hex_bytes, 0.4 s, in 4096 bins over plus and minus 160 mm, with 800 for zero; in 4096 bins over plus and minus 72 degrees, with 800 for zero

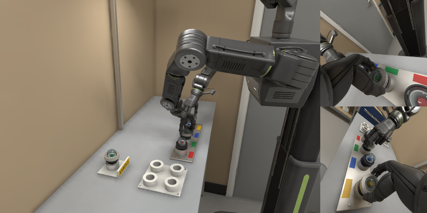R 173 476 1065, 3 100 1, -71 2 -70, 51, tips 12 6 104, 20 69 106, 6 69 105, -8 34 48, -18 34 43. L 128 475 898, 0 100 0, -78 0 -62, 51, tips 13 -4 104, 20 -68 105, 5 -68 105, -8 -35 47, -18 -35 43. Base. Camera 547, 0 37 93, 100 -1 0

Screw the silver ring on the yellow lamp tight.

7FB7CD8347E88009FC8EB8197F88018008008008008008008008008007FC80C80080682882C8067FC9E78F78008008008008008008008008007F47F77F8800800800800800800
